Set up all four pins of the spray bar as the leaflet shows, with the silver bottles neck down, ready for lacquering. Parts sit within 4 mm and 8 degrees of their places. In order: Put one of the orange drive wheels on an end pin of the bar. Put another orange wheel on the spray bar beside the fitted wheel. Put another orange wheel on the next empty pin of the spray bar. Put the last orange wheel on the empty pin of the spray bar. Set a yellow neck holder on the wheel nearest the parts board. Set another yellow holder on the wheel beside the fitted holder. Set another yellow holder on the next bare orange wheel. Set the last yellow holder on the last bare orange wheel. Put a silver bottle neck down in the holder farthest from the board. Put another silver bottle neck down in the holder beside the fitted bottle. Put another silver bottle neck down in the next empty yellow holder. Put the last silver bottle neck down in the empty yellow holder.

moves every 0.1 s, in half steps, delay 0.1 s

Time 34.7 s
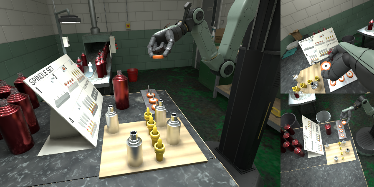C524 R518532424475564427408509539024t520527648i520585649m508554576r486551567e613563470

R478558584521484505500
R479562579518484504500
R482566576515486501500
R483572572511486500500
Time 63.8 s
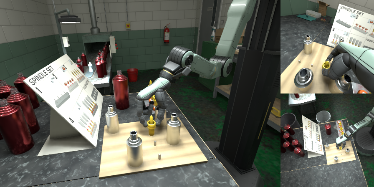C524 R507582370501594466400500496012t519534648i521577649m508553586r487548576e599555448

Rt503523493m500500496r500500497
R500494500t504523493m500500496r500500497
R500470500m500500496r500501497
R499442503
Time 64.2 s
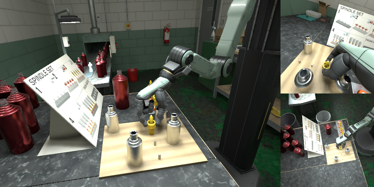C524 R507581370501594466400500496012t519534648i521577650m508553580r487549572e599555448

R495420515498500501500m500500497r500501497
R491412529497502503500
R484422552496502506500m500501498r500501498
R480436570496500506500
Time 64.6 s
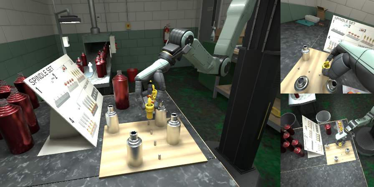C524 R505564375499593464400498497012t519534648i521577650m508553577r487550569e596553447

R478448584496500506500m500501499r500502499
R480456589496502508500
R484464593496502508500
R489470595498500507500
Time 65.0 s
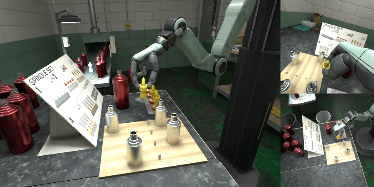C524 R500552393493592461400492498013t519534648i521577650m508554576r487552568e594555454

R491474596500500506500
R494480597502500506500
R499490600503500503500
R503496599503500503500
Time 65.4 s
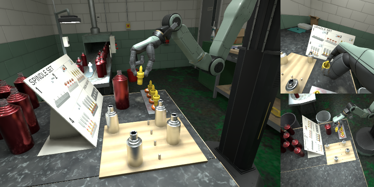C524 R498547415489591461401487498013t519534648i521577650m508554576r487552568e595557462

R506504597504500501500
R511512598506500498500
R515522597505500496500
R520532593504500492500
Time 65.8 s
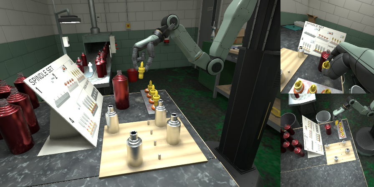C524 R500549437489592464401487497013t519534648i521577650m508554576r487552568e599559471

R522540588505500490500
R523546583505500490500
R524550574502500487500
R524552562500498487500
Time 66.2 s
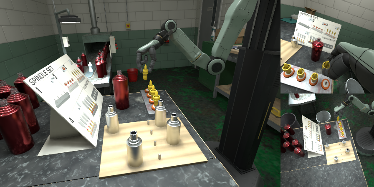C524 R505558457496594466400494497013t519534648i521577650m508554576r487552568e604561477

R516548539501498491500
R508542518
R502524506
hold
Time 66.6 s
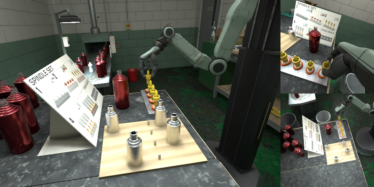C524 R508568464501594466400500496013t519534648i521577650m508554576r487552568e609562479

hold
hold
R500506500t505522494
R499514498
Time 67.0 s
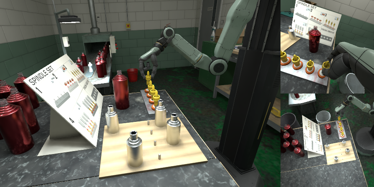C524 R508569464501594466400499496013t519534648i521577650m508554576r487552568e610562479

R499522498
R500526500t502517495i503483495
R500530500t500506499i501494499
R500528500t499500500i500501500
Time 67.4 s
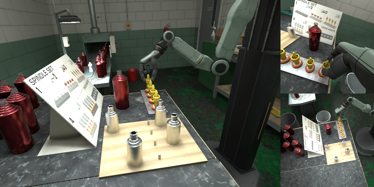C524 R508574464501594466400500496013t521534648i521577650m508554576r487552568e612562479

R500516500t500499500
Rt500499500
Ri500500499
Rt500497500i500503500
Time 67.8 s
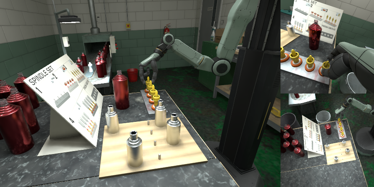C524 R508577464501594466400499496016t521531649i521579650m508554576r487552568e614563479

Rt500495500i499506500m500499504r500499503
Rt499495500i499506500m500498508r500499506
R500496500t499498500i499503500m500498509r500499506
R500474500m500500508r500499506
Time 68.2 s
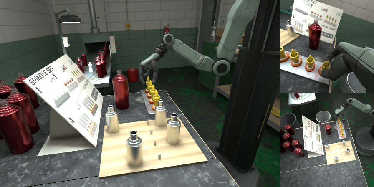C524 R508577464501594466400500496023t520527649i520585650m508552582r487551572e614563479

R499450498t500498500i500502500m500500506r500498505
R499432490498500505500t500495500i500505500m500500503r500498505
R498426477492498513500t500492500i500508500m500500502
R501444453484494527500t500492500i500508500
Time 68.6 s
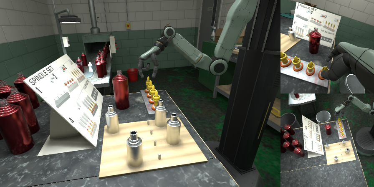C524 R508565463498593465400496496027t520524649i520589650m508552588r487549579e610562479

R500466432477492538500i500505500
R503482423471494540500
R502488421468498537500
R502492421465500533500
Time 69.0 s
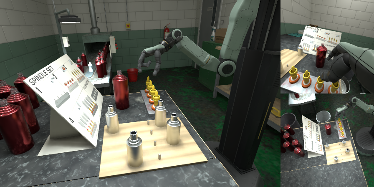C524 R507557447477582448405470494037t520517649i520595650m508552589r487548579e620564477

R506496421462500530500
R510498425461502528500
R512500424462506524500
R512502426462508520500
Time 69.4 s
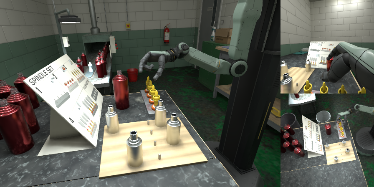C524 R508555429461559429414450506037t520517649i520595650m508552589r487548579e635564476

R515504427464508517500
R517508426464510513500
R519508432467510509500
R514506455479506505500
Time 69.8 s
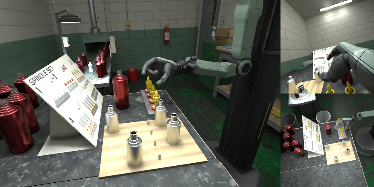C524 R511554412450534420421445526037t520517649i520595650m508552589r487548579e643564479

R507504477490504501500
R505500485494502500500
R506498487494500500500
R506496487494500502500
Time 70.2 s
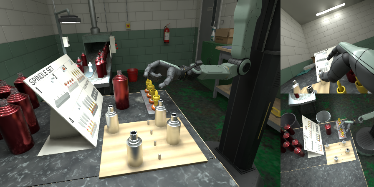C524 R513555407447525419423446533037t520517649i520595650m508552589r487548579e643564481

R505498485494502502500
R504502488
R502504489497502499500
R502504489495504498500
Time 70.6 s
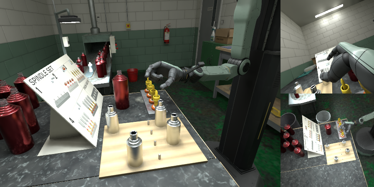C524 R514555404446522419423447536037t520517649i520595650m508552589r487548579e642564481

R504502488495504498500
R506500487496504499500
R504500488
R504500488496502501500
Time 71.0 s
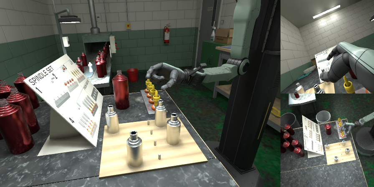C524 R515555402444519419424449540037t520517649i520595650m508552589r487548579e642564482

R505500490494502500500
R505502485494502500500
R514504468489506498500
R525508449482512496500
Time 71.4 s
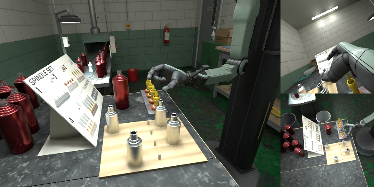C524 R516555398442515420425451544037t520517649i520595650m508552589r487548579e641564482

R530512441479516495500
R533512438478516493500
R536512439480518490500
R536512441483520487500
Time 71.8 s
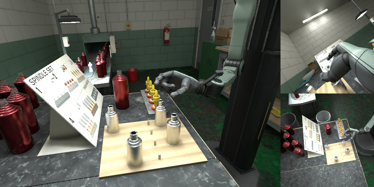C524 R523557386433506426430463561037t520517649i520595650m508552589r487548579e635564479

R540514439486522484500
R544516438487526481500
R545528442488526479500
R543544447492526477500
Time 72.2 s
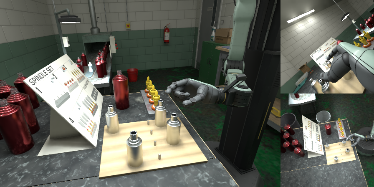C524 R532561373421507439439479577037t520517649i520595650m508552589r487548579e628564467

R529552462496520482500
R512550481499510490500
R501534496
hold
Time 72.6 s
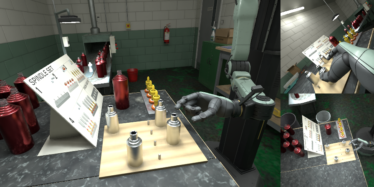C524 R537572367415513449447488584037t520517649i520595650m508552589r487548579e626562453

hold
R500500500
hold
R490508495
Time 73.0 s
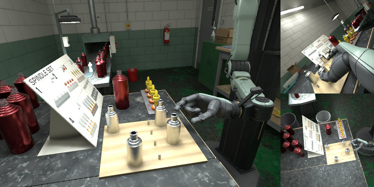C524 R537573367415514448447488584037t520517649i520595650m508552589r487548579e625562453

R477516489
R471518485
R473520484t500502500
R475518483t500506500i500496500
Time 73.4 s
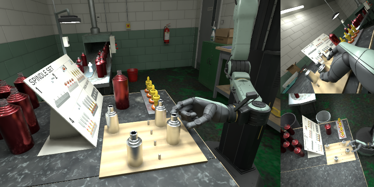C524 R532576364415514448447488584037t520517649i520595650m508552589r487548579e624561449

R476518485i500495500
R476516487t500505500
R480514490t500504500i500495500
R487508494i500496500
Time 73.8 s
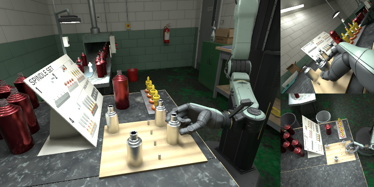C524 R527580361415513448447488584029t520523649i520590650m508552589r487548579e621559444

Rt500503500i500496500
R500500500t500504500i500496500
Rt500504500i500496500
Rt500502500i500497500
R501480502501500502500t501512497i502487497m500500498r500500498
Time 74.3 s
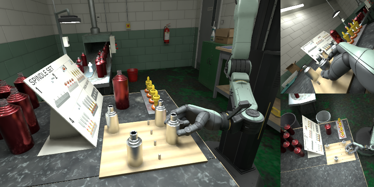C524 R526581360415514448447488584024t520526649i520586650m508552589r487548579e620558442

R499450504501502504500t502523494i504477494m500500496r500500496
R500426519503504514500t503527492i504474492
R501416538506506530500t503528492i504473492m500500496r500500496
R500414549509508539500m500500496r500500497
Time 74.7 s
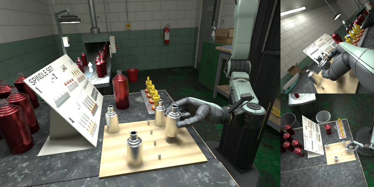C524 R526571362414511450449484584021t519528648i520585650m508552586r487548576e620559445

R499414551511510543500m500500496r500500497
R496418556512514547500m500500496r500501497
R497420558515516548500
R498422560519518548500m500500496r500501497
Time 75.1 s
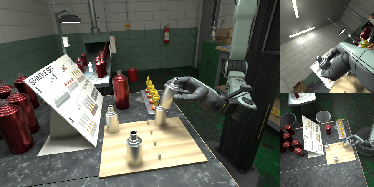C524 R525551374411487457463463586021t519529648i520585650m508552581r487549572e621561451

R497426565522520550500
R496432567524524551500m500501497r500501497
R495438565526526550500
R495448563527526546500
